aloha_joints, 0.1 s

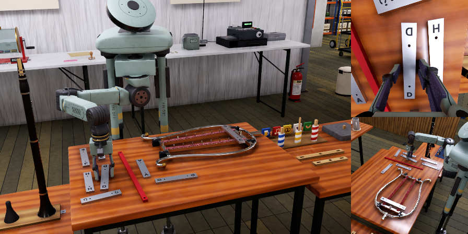R joints 66 96 -84 101 -82 94 32, 715 -127 23, 0 0 -100, 8 -100 0, 45. Torso joints 576. Base. Camera 1964 75 719, -93 6 -35, 8 100 -2
[1.145, 1.683, -1.474, 1.765, -1.438, 1.645, 0.554, 0.37, 0.576, 0.000, 0.000, 0.000]

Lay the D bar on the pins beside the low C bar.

[1.146, 1.679, -1.480, 1.767, -1.445, 1.638, 0.554, 0.37, 0.576, 0.000, 0.000, 0.000]
